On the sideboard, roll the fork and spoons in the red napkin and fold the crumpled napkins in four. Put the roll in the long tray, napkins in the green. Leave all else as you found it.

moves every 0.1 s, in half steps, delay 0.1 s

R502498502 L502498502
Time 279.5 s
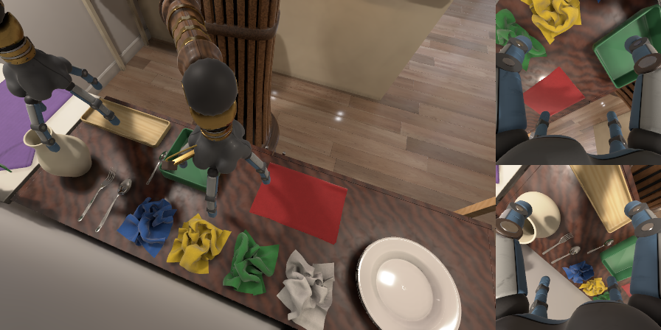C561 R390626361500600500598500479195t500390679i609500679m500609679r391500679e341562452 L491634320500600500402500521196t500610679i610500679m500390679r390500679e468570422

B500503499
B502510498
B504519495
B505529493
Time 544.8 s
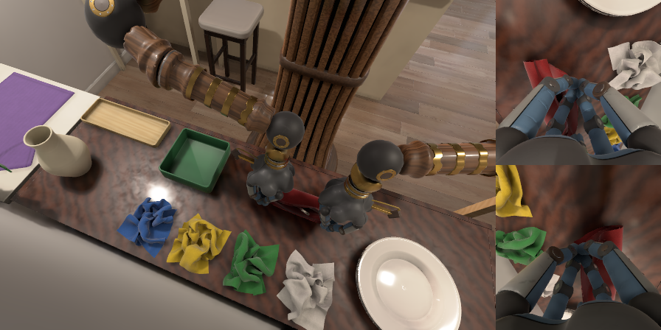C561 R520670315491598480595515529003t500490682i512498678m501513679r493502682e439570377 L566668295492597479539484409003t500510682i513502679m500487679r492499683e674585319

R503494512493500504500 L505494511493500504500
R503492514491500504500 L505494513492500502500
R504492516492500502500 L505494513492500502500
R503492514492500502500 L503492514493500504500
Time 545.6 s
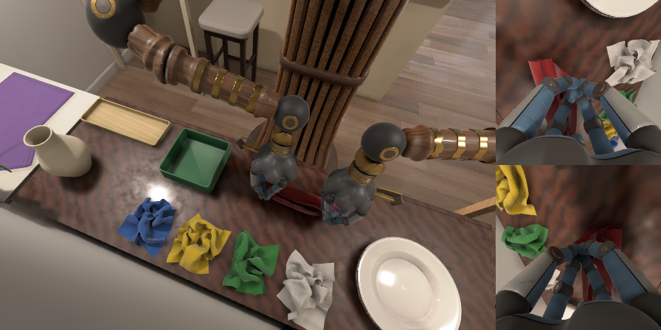C561 R521667319487594468594522527003t500490682i512498678m501513679r493502682e438572379 L568666299487594468540475412003t500510682i512502679m500487679r492499683e680587323

R503494512493500504500 L505494511493500504500
R502496510494500501500 L503494512494500501500
R502498508496502501500 L502494508496500501500
R499498506 L501498504
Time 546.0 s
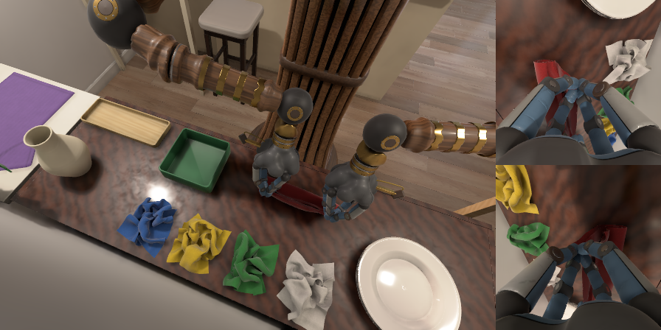C561 R522666321485592464593526525003t500490682i512498678m501513679r493502682e439572379 L569665302485592463540472413003t500510682i512502679m500487679r492499683e682587325

L501500504498500500500
hold
hold
hold
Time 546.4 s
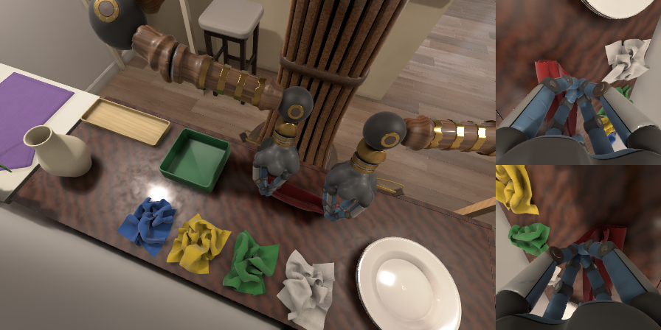C561 R522666321484591463593526524003t500490682i512498678m501513679r493502682e439573380 L569665302485591462540471413003t500510682i512502679m500487679r492499683e683588325

hold
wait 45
R501498504498500500500 L501498504
R501498506 L501498506498500500500
R502500510496500501500 L502500508496500501500
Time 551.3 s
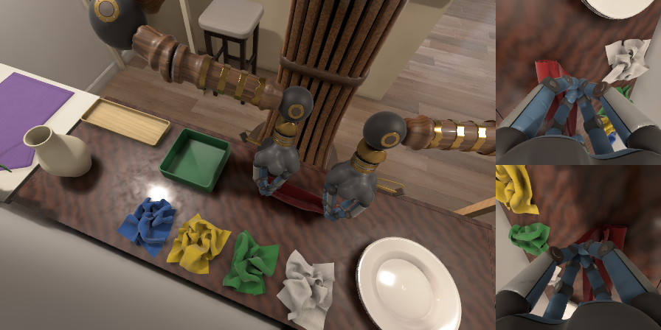C561 R522666322484591462593527524003t500490682i512498678m501513679r493502682e439573380 L569665302485591462540471413003t500510682i512502679m500487679r492499683e683588325

R503500514495500503500 L502500510496500501500
R504500516495500503500 L503500514494500501500
R506500515492500502500 L506502515493500504500
R506500517492500502500 L506504515493500504500
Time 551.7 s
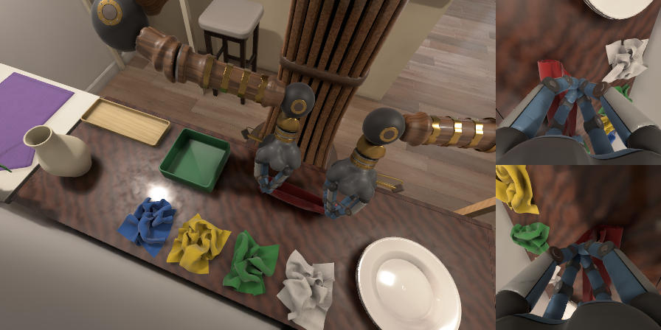C561 R523666324482589459593529523003t500490682i512498678m501513679r493502682e439574380 L570665304483589458541468415003t500510682i512502679m500487679r492499683e684588327

R507500519495500503500 L506502515494500501500
R504502518495500503500 L506502515494500501500
R504502516493500504500 L506504515492500502500
R504502518493500504500 L506504515493500504500
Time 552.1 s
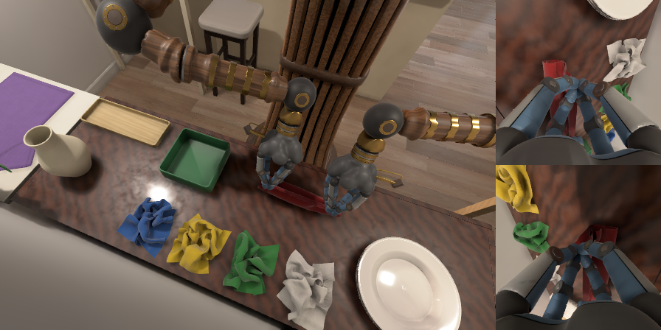C561 R524666327481587454592532522003t500490682i512498678m501513679r493502682e440576380 L571666307482587454541464416003t500510682i512502679m500487679r492499683e686590329

R505502519493500504500 L504504516493500504500
R506504517492500502500 L506504515492500502500
R506506517494500501500 L506506515494500501500
R504506516495500503500 L503506514494500501500
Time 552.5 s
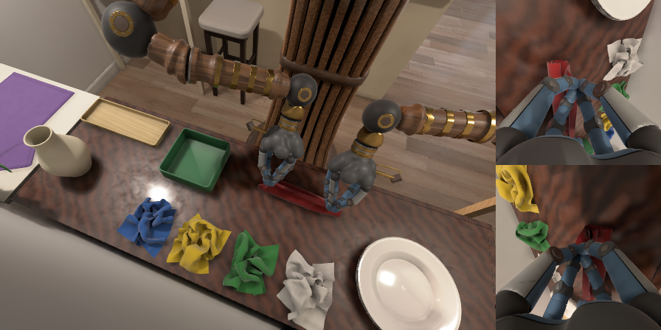C561 R526667330479584450592535520003t500490682i512498678m501513679r493502682e442579381 L572667310480584449542461418003t500510682i512502679m500487679r492499683e688591332

R504506516495500503500 L503506512494500501500
R504506516495500503500 L505506513494500501500
R504506516494500501500 L505506513495500503500
R506508517494500501500 L505508513495500503500
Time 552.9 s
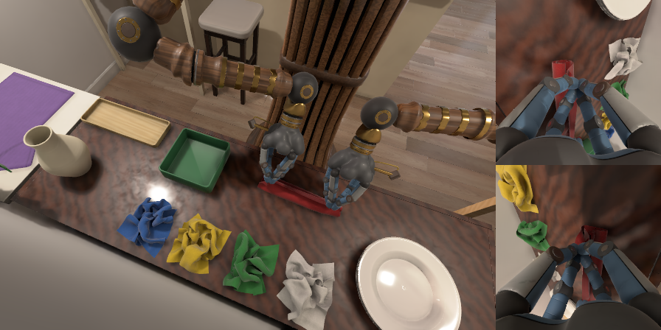C561 R526668333477581447591538519003t500490682i512498678m501513679r493502682e444582381 L573668312479581446543458420003t500510682i512502679m499487679r492499683e689592334

R504508516495500503500 L505508511494500501500
R503508514495500503500 L505508513494500501500
R503508514494500501500 L505508511494500501500
R503508514494500501500 L504508509494500501500
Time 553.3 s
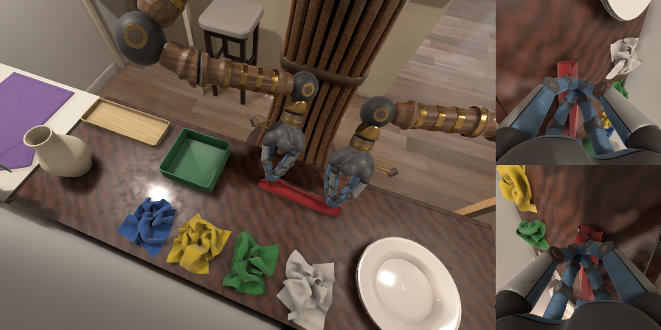C561 R528671336476578443590540517003t500490682i512498678m501513679r493502682e445584381 L574671314477578442544455422003t500510682i512501679m499487679r492499683e690594337

R503506514497500503500 L502506510
R502504510 L502502508498500500500
R499502506498500500500 L501500504498500500500
hold
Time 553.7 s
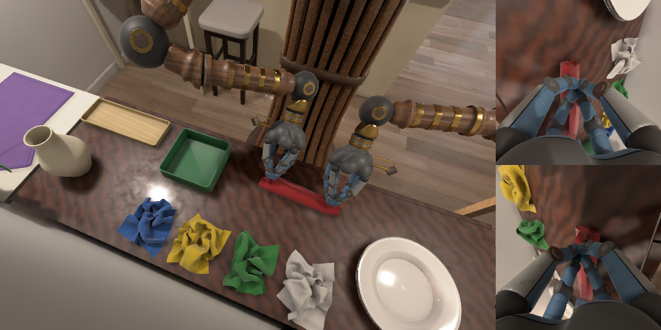C561 R528672338475577441590541516003t500490682i512498678m501513679r493502682e447587381 L575672315476577440544454423003t500510682i512501679m499487679r492499683e691595338

hold
hold
hold
hold
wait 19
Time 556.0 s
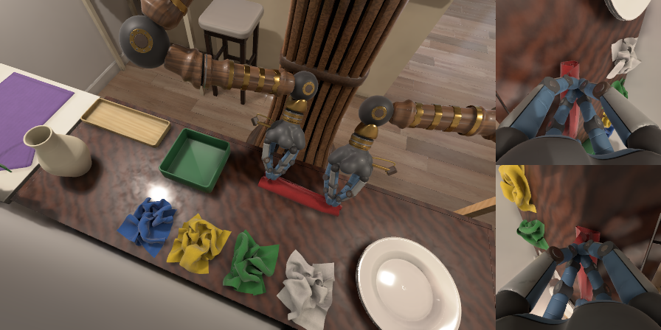C561 R528672338475576440590541516003t500490682i512498678m501513679r493502682e447587381 L575672315476577440544454423003t500510682i512501679m499487679r492499683e691595338

hold
hold
hold
hold
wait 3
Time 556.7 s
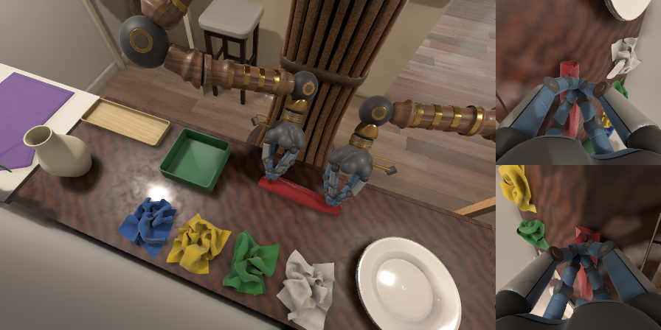C561 R528672338475576440590541516003t500490682i512498678m501513679r493502682e447587381 L575672315476577440544454423003t500510682i512501679m499487679r492499683e691595338

hold
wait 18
R501500504 L501500504
R501500506
R500500508 L503500505498500500500e502504510
